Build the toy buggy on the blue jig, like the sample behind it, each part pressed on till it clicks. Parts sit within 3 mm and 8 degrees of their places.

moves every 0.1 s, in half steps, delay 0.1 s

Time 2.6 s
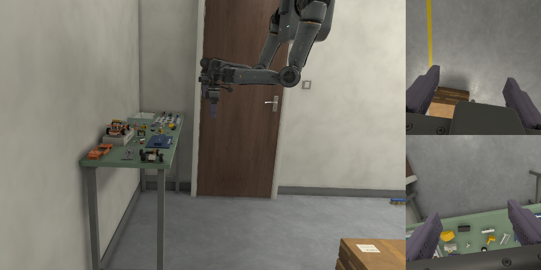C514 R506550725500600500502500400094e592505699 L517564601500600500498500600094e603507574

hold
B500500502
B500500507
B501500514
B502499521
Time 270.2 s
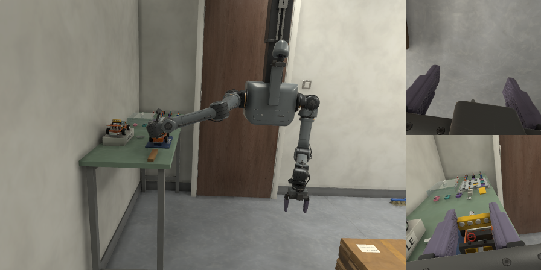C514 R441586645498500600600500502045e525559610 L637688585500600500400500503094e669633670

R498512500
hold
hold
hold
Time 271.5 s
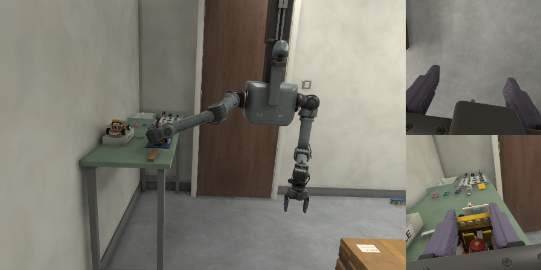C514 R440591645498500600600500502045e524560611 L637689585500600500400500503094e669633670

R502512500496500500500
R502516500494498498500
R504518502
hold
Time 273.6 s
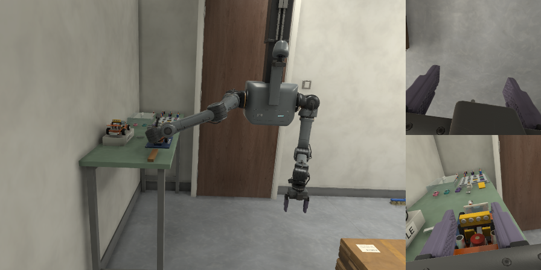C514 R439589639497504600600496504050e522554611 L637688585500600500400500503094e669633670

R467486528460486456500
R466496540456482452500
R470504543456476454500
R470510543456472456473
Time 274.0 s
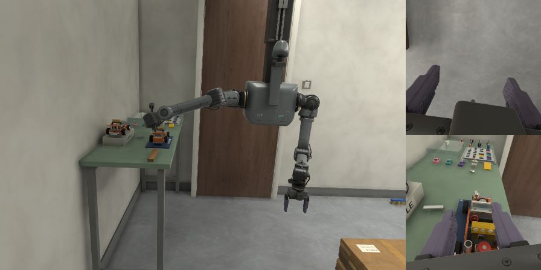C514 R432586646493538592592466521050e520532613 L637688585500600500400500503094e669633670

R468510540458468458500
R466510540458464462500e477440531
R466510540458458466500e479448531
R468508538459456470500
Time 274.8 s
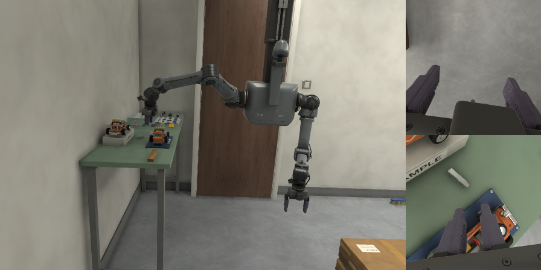C514 R418591664481589541533466588023e507508631 L637688585500600500400500503094e669633670

R468514536464444492500
R470522533466446498500
R471532529472452501500
R475540523476460503500
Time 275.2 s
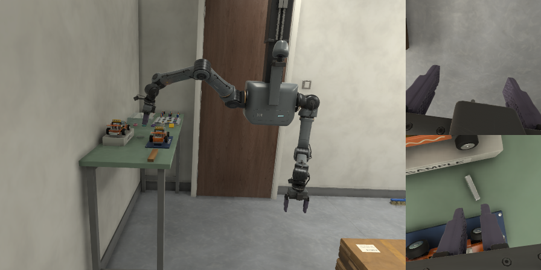C514 R411594672476597507492491599023e496505645 L637689585500600500400500503094e669633670

R483544513484476503500
R488542505
R494526498500498500500
hold
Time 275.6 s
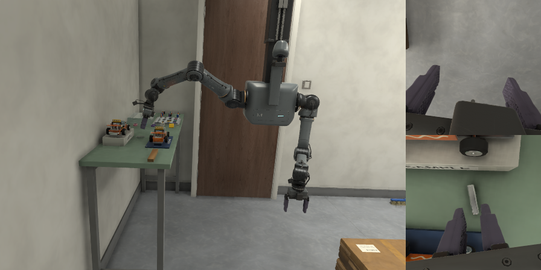C514 R408604674475597494477500597023e489509650 L637689585500600500400500503094e669633670

R500500500500500500500
hold
R500502500
R498516498
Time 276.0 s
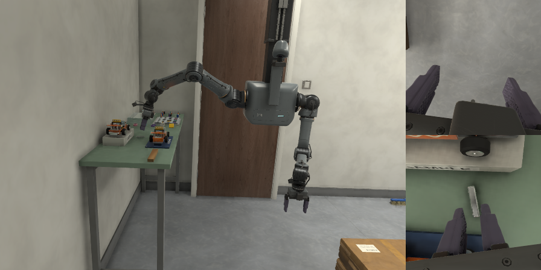C514 R407604674475597494476500597023e489509650 L637689585500600500400500503094e669633670

R494530498
R490538498
R490538498
R490534498500498500500
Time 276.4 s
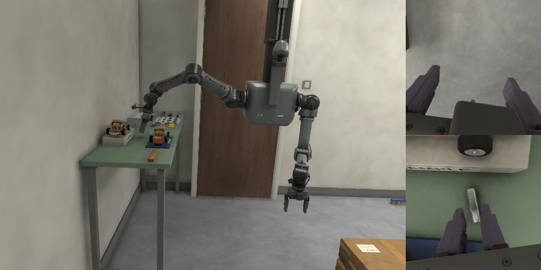C514 R406611673475597494476500597023e486513651 L637688585500600500400500503094e669633670

R492530498
R494522498
R496516498
hold
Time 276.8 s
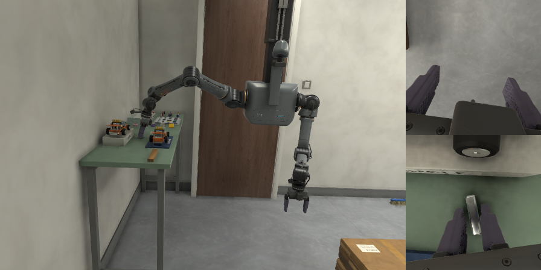C514 R404616673475597494475500597023e484516651 L637688585500600500400500503094e669633670

R500502500
R500500500500500500477
hold
hold
hold
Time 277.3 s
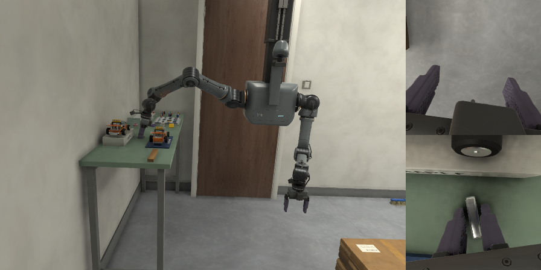C514 R404617673475597494475500597021e484517651 L637689585500600500400500503094e669633670

hold
hold
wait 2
R500478500
R500454502
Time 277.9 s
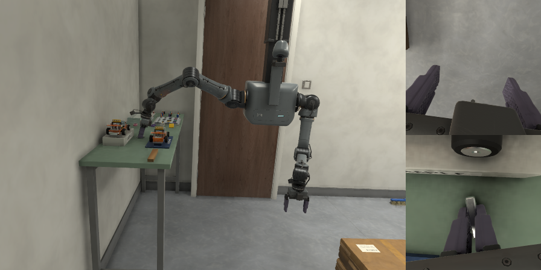C514 R404617673475597494476500597012e484516651 L637689585500600500400500503094e669633670

R501434512500504500500
R503428530500508500500
R509450568500514498500
R515480601500520498500
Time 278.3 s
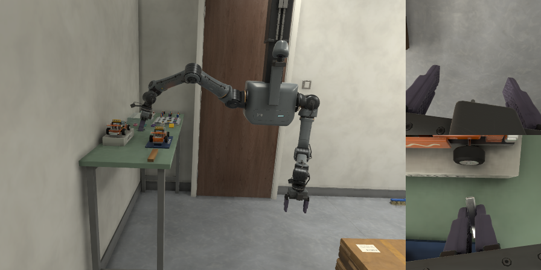C514 R405603678474597495480500598012e487509654 L637688585500600500400500503094e669633670

R515502611500522500500e482494541
R513516602500520500500
R509538570500514500500
R506554538500508502500
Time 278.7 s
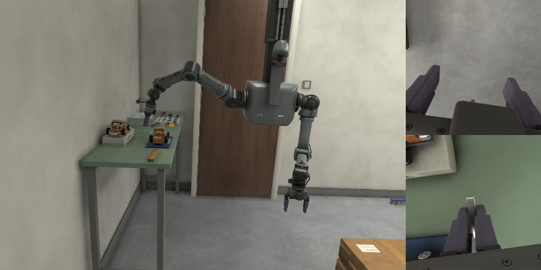C514 R408604701475597498495500600012e482510662 L637689585500600500400500503094e669633670

R503552516
R502542504
R500522500
hold
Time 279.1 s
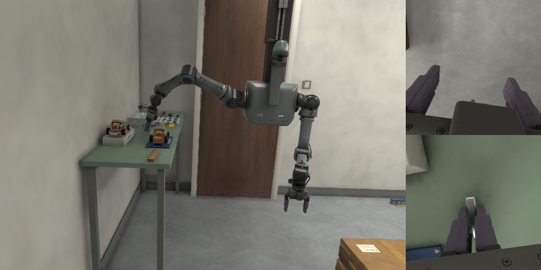C514 R409614704474597499497500600012e480514663 L637689585500600500400500503094e669633670

hold
hold
hold
R498504500500502498500
R498510500
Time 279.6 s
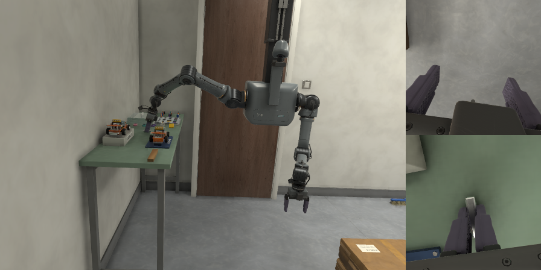C514 R409615704474597499498500600012e480514663 L637689585500600500400500503094e669633670

R500510500
R500508500
R500508498
R500506498
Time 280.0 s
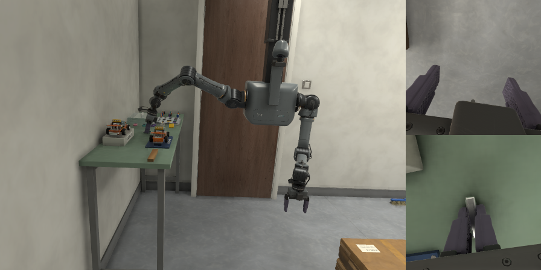C514 R409617704475597499498500600012e479515663 L637689585500600500400500503094e669633670

hold
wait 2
R500500502500500500510
R500500500500500500509
hold
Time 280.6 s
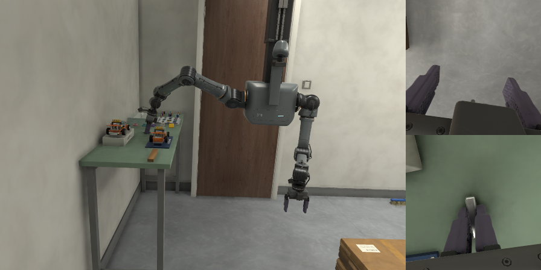C514 R409617704475597499498500600013e479515663 L637689585500600500400500503094e669633670

R500500500
hold
hold
R502488500
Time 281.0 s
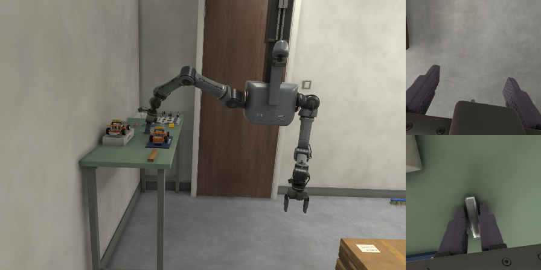C514 R409617704475597499498500600021e479516663 L637689585500600500400500503094e669633670

R508464500
R512452499498512498500
R510454498492534494500
R504464498488548491540
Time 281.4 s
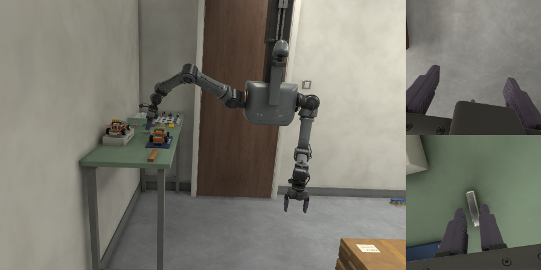C514 R411608703476597500510503599021e482510662 L637688585500600500400500503094e669633670

R500476498487556489540
R498484498489560488540
R498486496490560490540
R498488496492562490540
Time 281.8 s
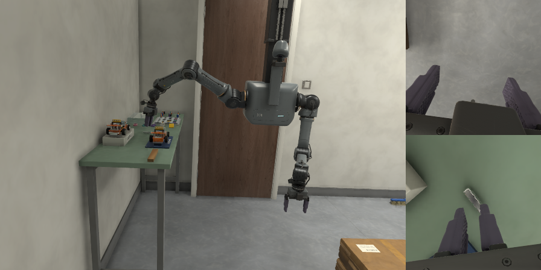C514 R410604703484599499553509584035e483506668 L637689585500600500400500503094e669633670

R498488496493562488533
R496488496493562488500
R498488496494560490500e495498520
R498488496496560490500e492508508
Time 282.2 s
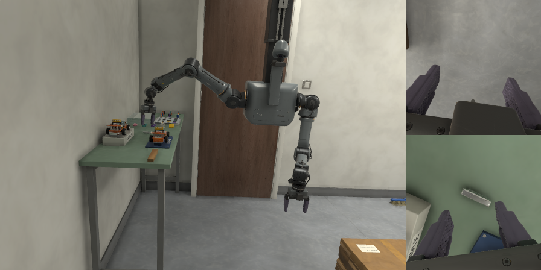C514 R410601702492600500586507550061e482503674 L637689585500600500400500503094e669633670

R498488496498558490500e490512508
R498492498498552492500e493508512
R498498498498546492500e495504516
R500510498500534494500e490512508
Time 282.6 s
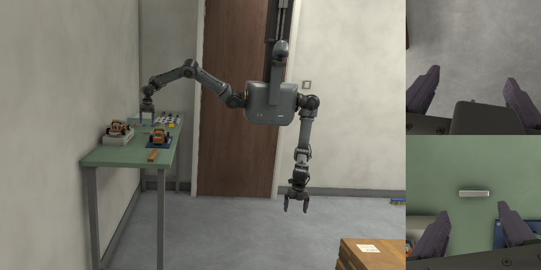C514 R409599701499600500599501512068e481505676 L637688585500600500400500503094e669632670

R500524500500520496500e490520498
R500524500
R500514500500502500500
hold
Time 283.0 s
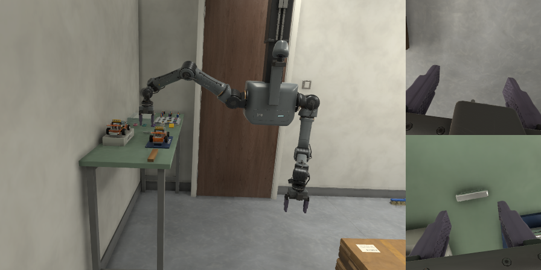C514 R409604701501600500600499502068e479508676 L637688585500600500400500503094e669633670

hold
hold
R500514498
R500532498
R502540500
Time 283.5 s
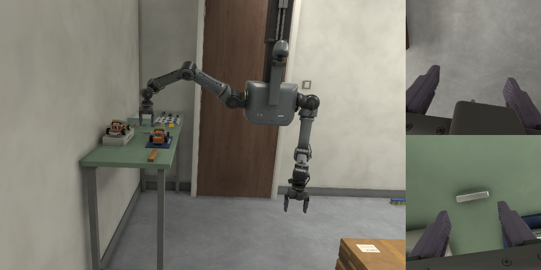C514 R409606701500600500600500502068e478510676 L637689585500600500400500503094e669633670

R500538500
R500536500
R500530500
R500522500
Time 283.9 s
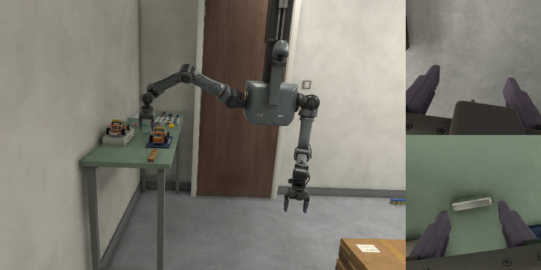C514 R409614701501600500600499502068e476514676 L637689585500600500400500503094e669633670

R500516500
R500508500
hold
R500500500
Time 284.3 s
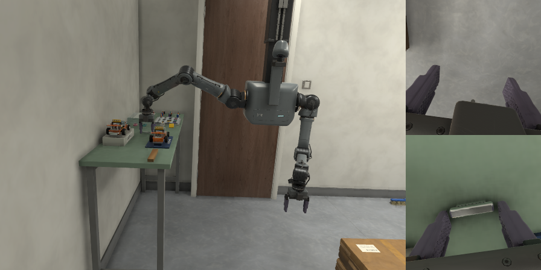C514 R409617701500600500600500502068e476515676 L637689585500600500400500503094e669633670

R500500500500500500460
R500500500500500500460
R500500500500500500460
hold
R500500500500500500460
R500500500500500500490
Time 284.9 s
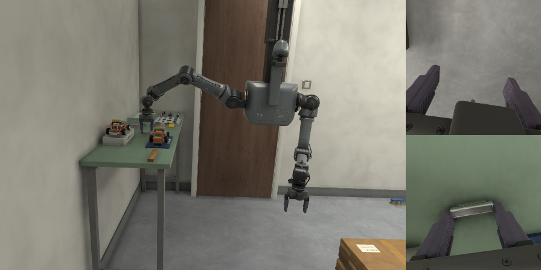C514 R409617701500600500600500502056e476515676 L637689585500600500400500503094e669633670

R500500500500500500490
R500500500500500500490
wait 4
R500480500
R500454500
R498430500
R500414500
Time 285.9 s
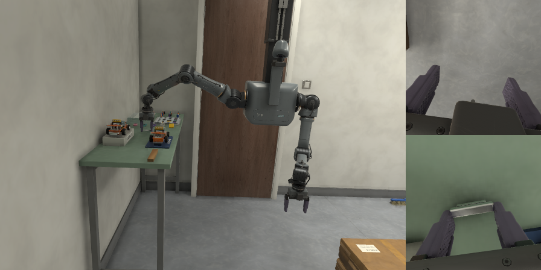C514 R409610701500600500600500502056e478510676 L637689585500600500400500503094e669633670

R500398498
R502388496
R504384492
R507384486
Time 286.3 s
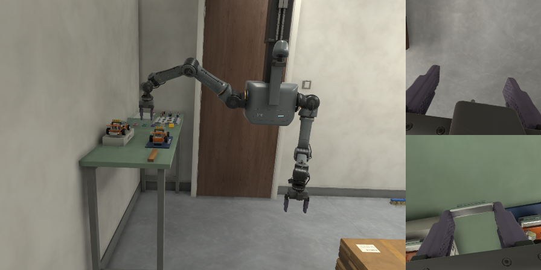C514 R410587701500600500600500502056e485498679 L637689585500600500400500503094e669633670

R509386478500500500500
R513390469
R518394457e533464514
R523404443e520480505
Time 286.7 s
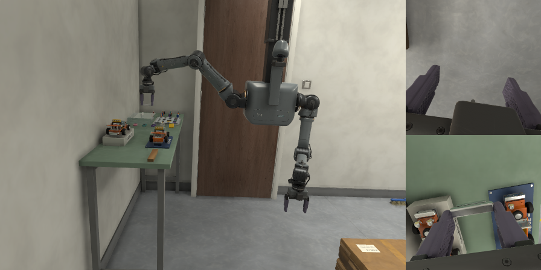C514 R412562695500600500600500502056e493488683 L637689585500600500400500503094e669633670

R530428424e521484485
R540454408e535476470
R545478396e542474454
R545494392
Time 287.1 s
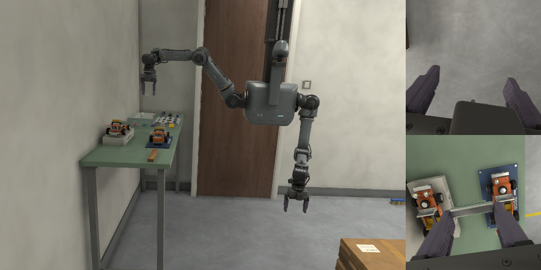C514 R419547677500600500600500502056e501483676 L637689585500600500400500503094e669633670

R545500392
R545500392
R545506392
R545518396
